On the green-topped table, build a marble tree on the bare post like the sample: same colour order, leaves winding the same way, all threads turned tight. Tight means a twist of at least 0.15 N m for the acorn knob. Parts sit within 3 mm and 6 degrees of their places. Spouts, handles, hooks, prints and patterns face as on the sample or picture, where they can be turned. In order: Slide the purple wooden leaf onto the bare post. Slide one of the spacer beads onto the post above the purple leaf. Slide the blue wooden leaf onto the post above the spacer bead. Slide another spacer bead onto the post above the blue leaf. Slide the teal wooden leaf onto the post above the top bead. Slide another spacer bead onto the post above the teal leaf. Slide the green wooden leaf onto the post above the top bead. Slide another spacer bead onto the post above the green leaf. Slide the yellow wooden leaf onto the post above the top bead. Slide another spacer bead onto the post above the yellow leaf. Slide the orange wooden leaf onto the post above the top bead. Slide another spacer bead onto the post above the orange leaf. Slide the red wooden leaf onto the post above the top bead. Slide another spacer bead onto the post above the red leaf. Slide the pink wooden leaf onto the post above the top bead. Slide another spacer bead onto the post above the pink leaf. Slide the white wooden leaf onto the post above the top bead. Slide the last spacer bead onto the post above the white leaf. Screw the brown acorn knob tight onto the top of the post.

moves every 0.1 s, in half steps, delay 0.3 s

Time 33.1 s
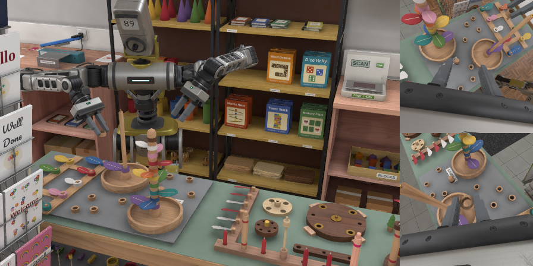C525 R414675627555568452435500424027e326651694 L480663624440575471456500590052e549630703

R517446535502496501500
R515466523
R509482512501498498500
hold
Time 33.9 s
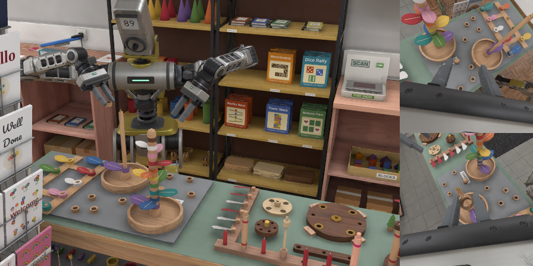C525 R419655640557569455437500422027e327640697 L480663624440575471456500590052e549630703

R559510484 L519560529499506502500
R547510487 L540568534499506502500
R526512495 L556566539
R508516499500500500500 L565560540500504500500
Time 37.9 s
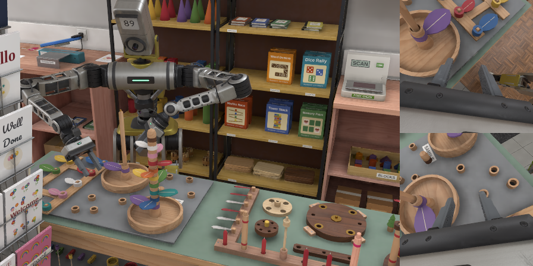C525 R403715616556569455437500422049e325662695 L434716670433572482477503597052e542654685

R468522419 L413512490499504502500e414520464
R472524430 L425516494499504502500e425522474
R479520447 L446516495499504502500
R488518466 L465518497499504502500
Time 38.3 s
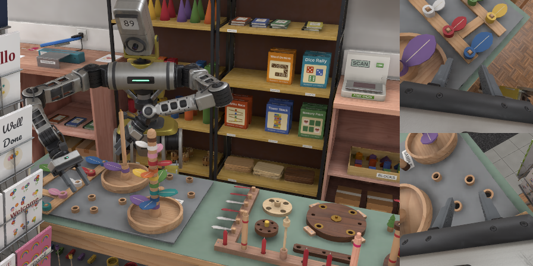C525 R397719599557569455438500422049e333668687 L416718668433573483478503598052e522658673

R493508482 L484510498
hold
hold
hold
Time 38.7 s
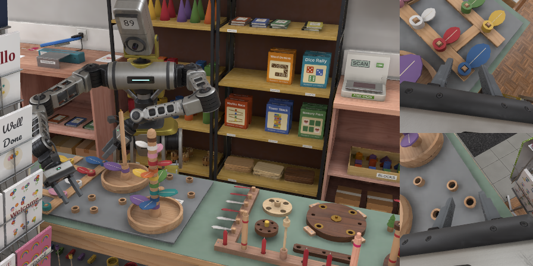C525 R392724587557569455438500422049e342673681 L403722667432572485482503598052e510662669

L494516498500500497500
L491532496
L492538497
L497532498498500499500
L499522502
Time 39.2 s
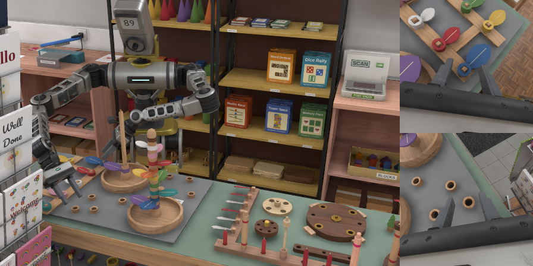C525 R392724587556569455437500422049e343673681 L402723667432572485482503598052e508663669

L500514500
L500508500
Le498496499
hold
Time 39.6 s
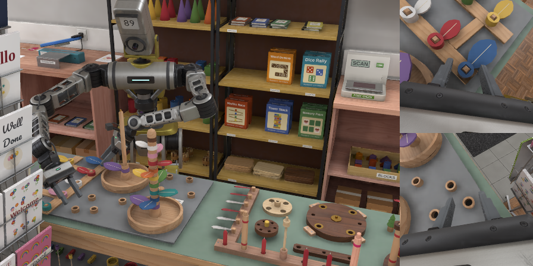C525 R392724587556569455437500422049e343673681 L401730666433573485482504598052e506669669

L500498500500500500460
L500498500500500500460
L500500500500500500460
hold
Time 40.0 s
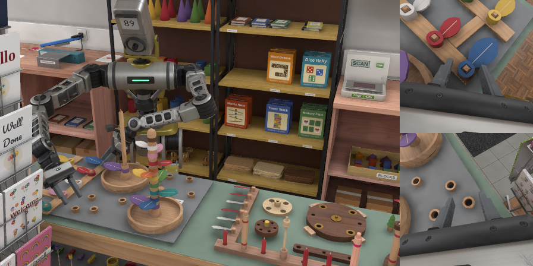C525 R392724587556569455437500422049e343674681 L401731666433573484482504598052e506669668

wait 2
L500498500502500501500
L500494500502500507500
L501486498504500511500
L500472500504500508500
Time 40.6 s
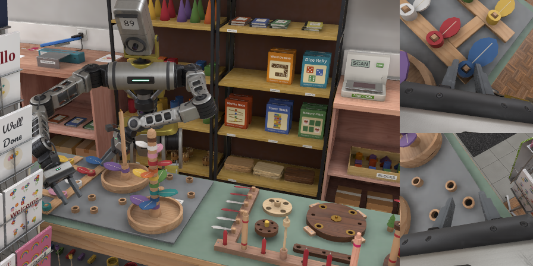C525 R392724587556569455437500422049e343674681 L401731666433573484482504598030e506669668

L500458500502498504500
L501458498500488500500e506482499
L504460495500476500500e500496500
L507454490500468500500e500500500
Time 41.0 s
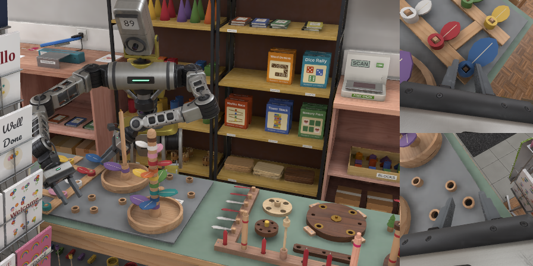C525 R392724587556569455437500422049e343674681 L401727666429569486481500598030e509669669

R500500500 L509442487500464500500e496492499
L511436486500462500500e488476496
L509436487500462500500
L511440488500464500500
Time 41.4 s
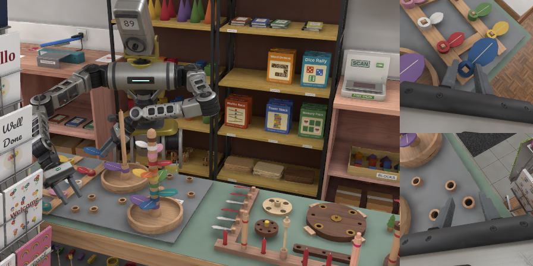C525 R392724587556569455437500422049e343674681 L402719666431569478470500595030e510667669

L511440488500464500500
L511448488500464500500
L511454488500464500500
L511456488500464500500
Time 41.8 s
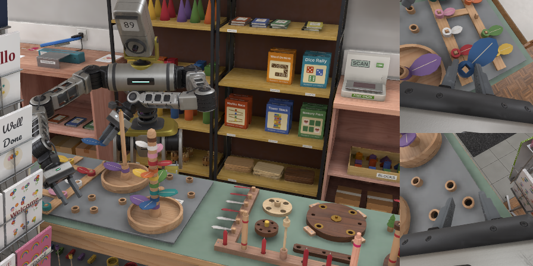C525 R392724587556569454437500422049e343674681 L404704663441569458442500581030e507661668

L512456487500464500500
L515456486500464500500
L517456487500464500500
L519452484500464500500
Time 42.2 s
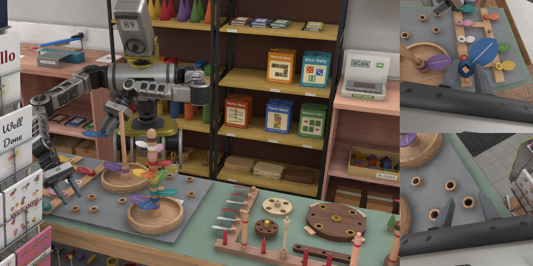C525 R392724587556569455437500422049e343674681 L407694660454569444422500563030e500655668

L521446481500464497500e475456507
L524440481501464498500e478454509
L527438480500464500500e484442515
L528436479500464500500e492426524
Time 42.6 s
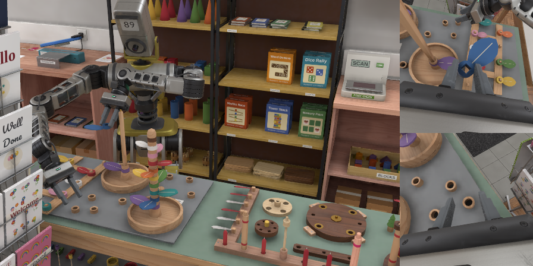C525 R392724587556569455437500422049e343674681 L411684657471569434408500540030e494648668

L529430477498464499500e493416532
L529432477500464500500e492418538
L527440477500464500500e489424542
L521454481500466500500e484438538
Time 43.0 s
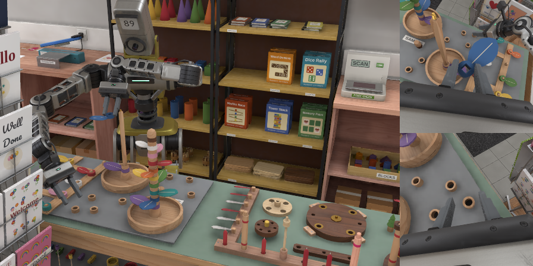C525 R392724587556569455437500422049e343674681 L416670653490569429401500514030e491635672

L516466485500472500500e481454533
L510480490500478500500e485470524
L506492495500486500500e487482515
L502498497498492499500e494492508
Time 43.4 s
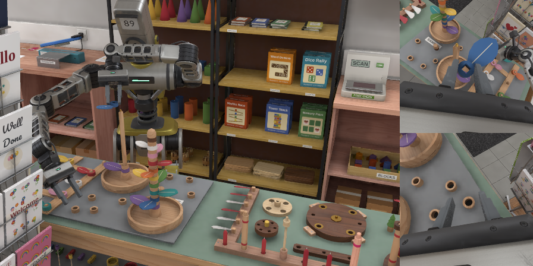C525 R392724587556569455437500422049e343674681 L422657648509569429401500487030e488620680

hold
hold
hold
R505516496 L515504476
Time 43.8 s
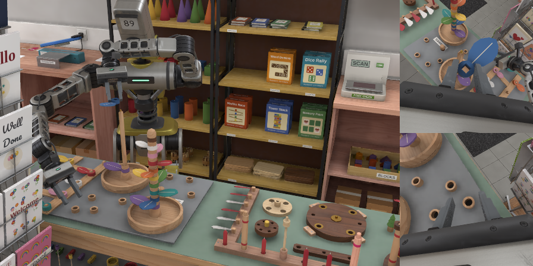C525 R392724587556569455437500422049e343674681 L423655647518569430403501476030e486615684

R509532492 L529508454502500501500
R509538492 L531510448
R505532496 L525508459
R500522500 L514510478
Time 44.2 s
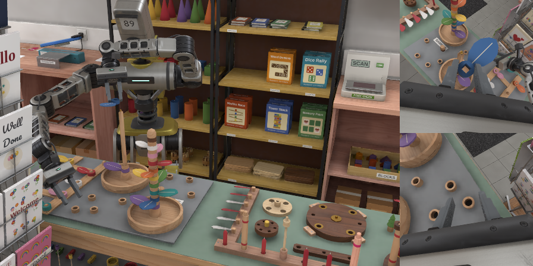C525 R392725587556569454437500422049e344674680 L424655645518569430403501475030e486615683

R500514500498500499460 L505518494
R501506498498500499460 L500524500
R500502500500500500467 L500526500
L500532500
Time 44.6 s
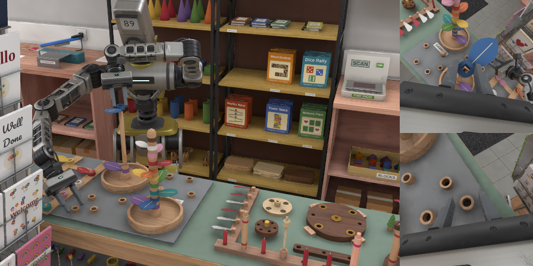C525 R393732585556569455437500422049e347678679 L430657636518570431403500475030e492618681

R500500500 L500542500
R500496500 L500554500
R500486500 L500566500
R500470500 L500578500
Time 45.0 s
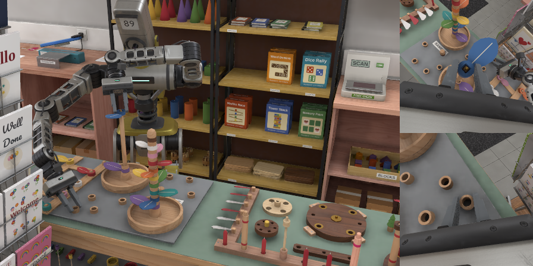C525 R393733585557569454437500422026e347679679 L430662636518569430403500475030e492620679

R500456503 L500588500
R503450512 L500592500
R507448525 L500592500e486534485
R511448535501500498500 L500590500e483538485
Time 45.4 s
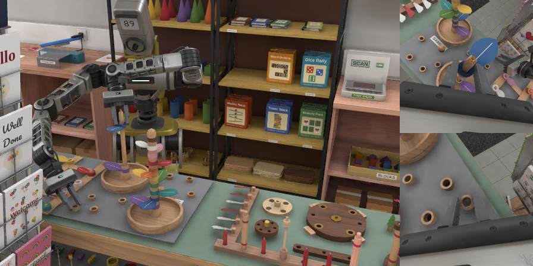C525 R393731585556569454437500422026e346677679 L430674636518569430403500475030e491626676

R512446541 L500588500e485544484
R512446544 L500580500e485542487
R514444545 L500566500
R516446546 L500550500
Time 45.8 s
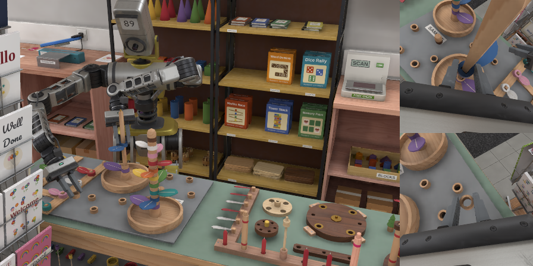C525 R394720589556569454437499422026e339670683 L430694636518569430403500475030e488634672

R517446545 L500536500
R518448546 L502524501
R520448544 L500514500500500500518
R522446544
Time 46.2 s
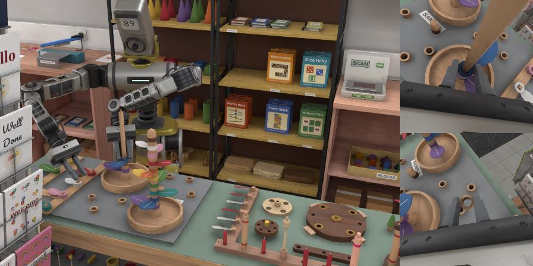C525 R397707600557568454437500422026e332663688 L430711636518569430403500475030e485642670

R522446544
R524446542 L499496502
R522446541 L500490503
R522446541e496466512 L498478509
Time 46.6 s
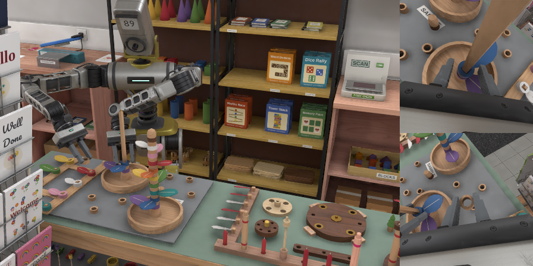C525 R402695610557569454437500422026e327657693 L430715636518569430403500475048e484645670

R522444541e496468512 L497468520
R522444541e497474510 L505468544500498500500
R523444539e497476510 L519476561500494500500
R523446539 L550494554500492500500
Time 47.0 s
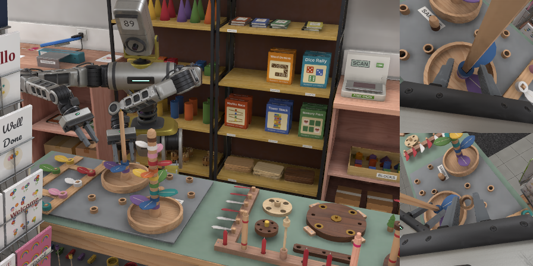C525 R406683619557569454437500422026e325650696 L430713637518570430403500475048e484643670

R523444539 L578512535500492500500
R523444539 L594526510500492500500
R523446539 L596532491500492500500e572504501
R523450537 L593536479500494500500e574504505
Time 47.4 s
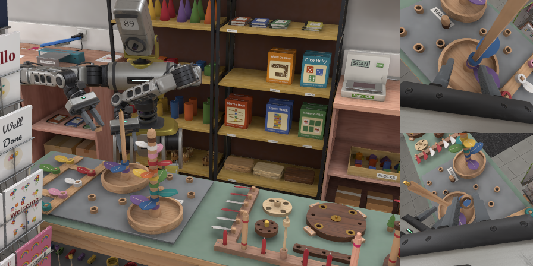C525 R411671627557569454437500422026e325645698 L434708648520569431404500472048e487639671

R521458533 L589538476500496500500e574510507
R518468523 L581540478500496500500e566516509
R514480515 L569538481500496500500e556516509
R507490508 L551532485500496500500e538516506
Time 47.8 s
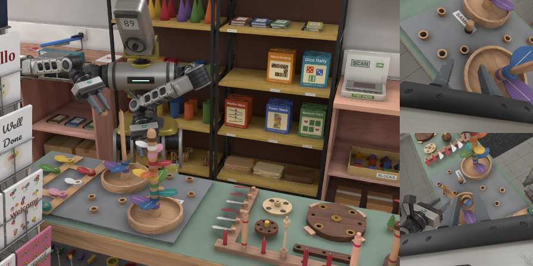C525 R416660636557569454437500422026e326639699 L454714647523569432405500467048e502640671

L533524492e522512504
L515514496
hold
R500500500
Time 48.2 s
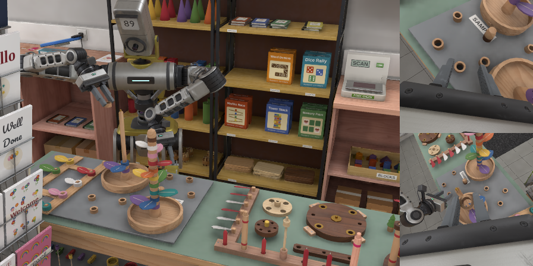C525 R419655640557569455437500422026e327636699 L469722643525569432406499465048e515643672

L500500500
R506502499
R528504493
R551506488499502502500
R557508487
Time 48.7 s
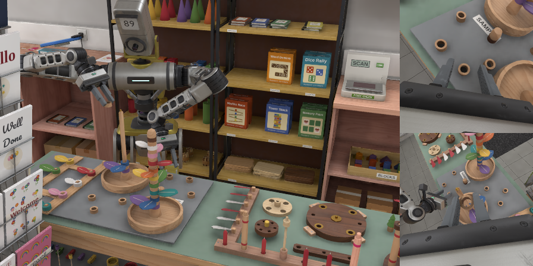C525 R419655640557569455437500422026e327636699 L471724642525569432407500464048e516644673

R545508489
R525512493
R508518499e504498498
R500522500
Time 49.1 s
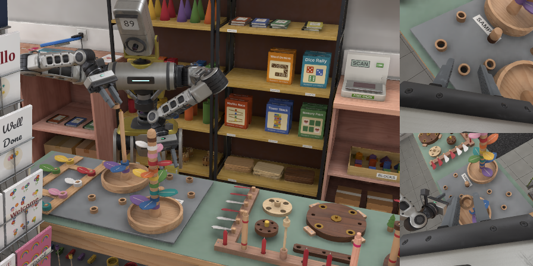C525 R428656638556569454437499423026e333634694 L472724642525569432407499464048e516644673

R500526500
R500536500
R500548500
R500562500
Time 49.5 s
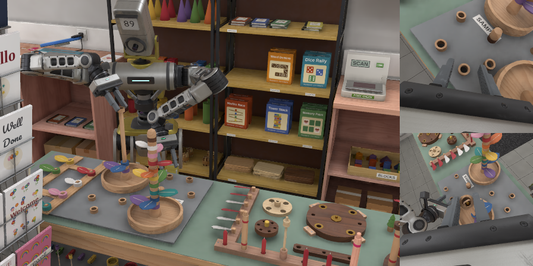C525 R431659637556569454437499423026e335633692 L471724642525569432407500464048e516644673

R500576500
R500590500
R500600500e498534489
R498604499
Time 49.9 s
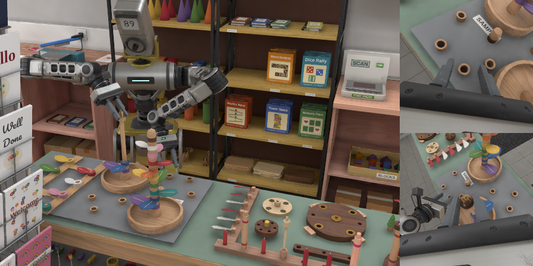C525 R431670637556569454437499423026e334637691 L471724642525569432407499464048e516644673

R500602500
R500592500
R500578500
R499558502e506528492
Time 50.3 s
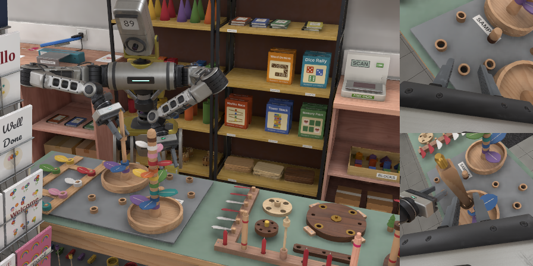C525 R431690637556569454437499423026e333645689 L471724642525569432407499464048e516644673

R500542500
R500526500
R500516500500500500515
hold
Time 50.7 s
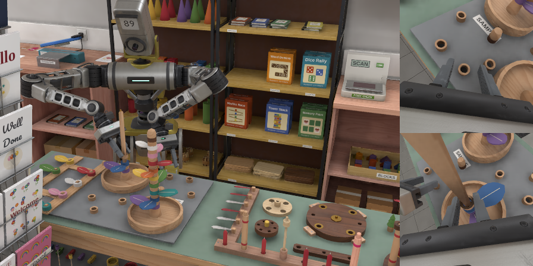C525 R431707637556569454437500423026e334654687 L471724642525569432407500464048e516644673

hold
hold
hold
R500496500
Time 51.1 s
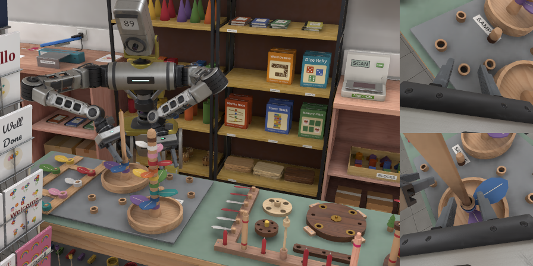C525 R431712637556569454437500422041e334657686 L471724642525569432407500464048e516644673

R497490500
R492478504
R485468511500502500500
R473466517500512500500
R460468518500526500500
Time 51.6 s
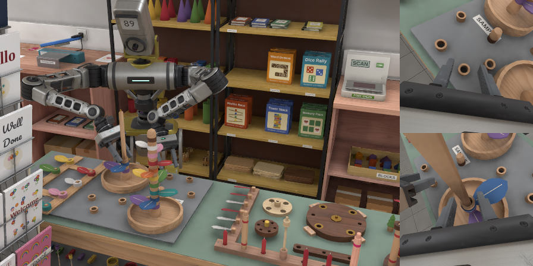C525 R431710637556569454437499422041e334656686 L471724642525569432407500464048e516644673

R453472510500534500500e477488525
R449474502500536500500
R449480492502536501500
R449488485503538500500
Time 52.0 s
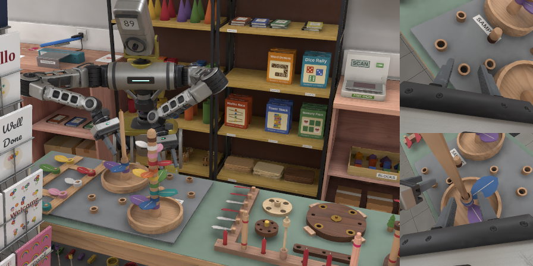C525 R426704640553569450432499427041e329654691 L471724642525569432407499465048e516644673

R451492479501538498500
R453496476500536500500
R456500472500536500500
R458502469500538500500e507494490
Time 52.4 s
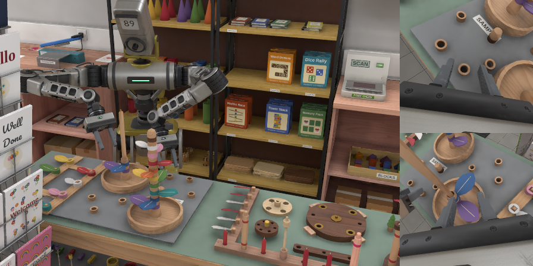C525 R415699639538569438415500447041e326652695 L471724642525569432407499464048e516644673

R461504469502538501500
R461506469502536501500
R461510469501536498500
R462510467501538498500
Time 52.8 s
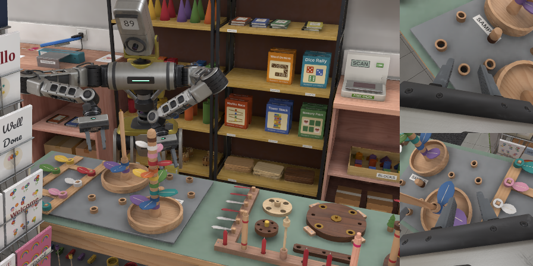C525 R404699633518569430403501476041e326652694 L471724642525569432407500464048e516644673

R464512464500538500500
R466514462500536500500
R463514463500536500500
R463516463500536500500e527500477
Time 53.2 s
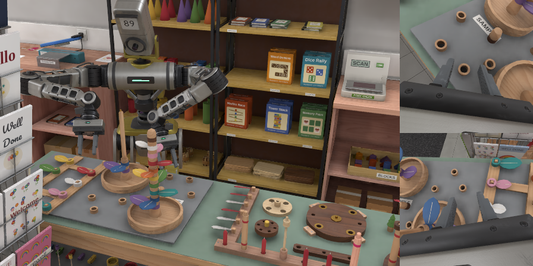C525 R397700627501570428400501500041e330653690 L471724642525569432407500464048e516644673

R467518461500536500500
R466518458500538500500
R465522457500538500500
R466522455500536500500
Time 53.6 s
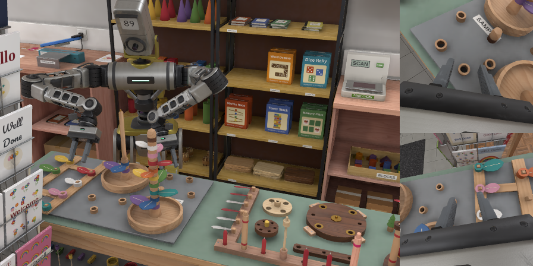C525 R388704618479570432405502531041e335654686 L471724642525569432407500464048e516644673

R467524454498536499500
R467524454498536499500
R466526452500536500500
R467528451500536500500
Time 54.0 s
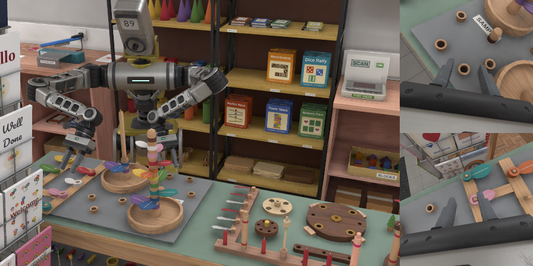C525 R381708608461570440417501556041e342657680 L471724642525569432407500464048e516644673

R470530450498536499500
R470528453498536499500
R475526459498534499500
R481522469498530499500
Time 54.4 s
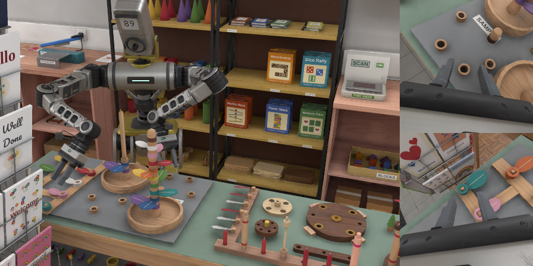C525 R373714598447570453436502576041e353661674 L471724642525569432407500464048e516644673

R487516481500522500500
R493510490500514500500
R496504495
hold
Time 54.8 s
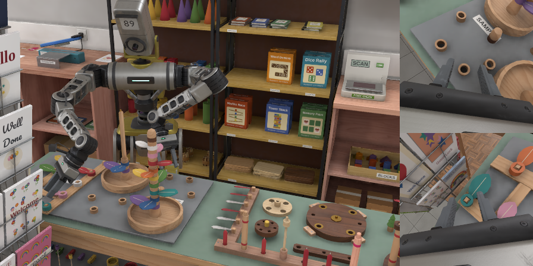C525 R368720589437571468457503590041e369667670 L471724642525569432407500464048e516644673

hold
R494516498498500499500
R489532494
R491538496500500497500
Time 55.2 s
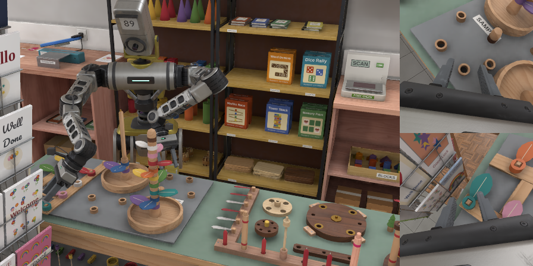C525 R367721588435571472463503593041e375669669 L471724642525569432407500464048e516644673

R497532498
R498522499
R500514500
hold
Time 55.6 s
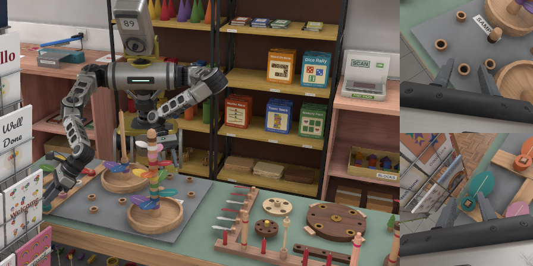C525 R365727587436572472463504593041e376672669 L471724642525569432407500464048e516644673

R500502500
hold
R500500500500500500460
hold
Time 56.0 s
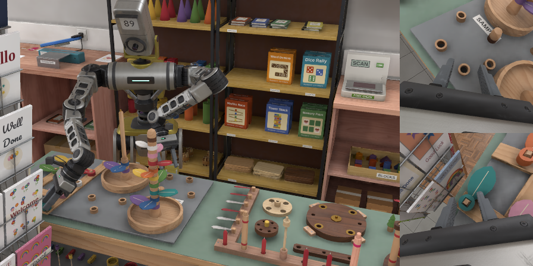C525 R365730587437572471463504593041e377674669 L471724642525569432407500464048e516644673

R500500500
hold
hold
hold
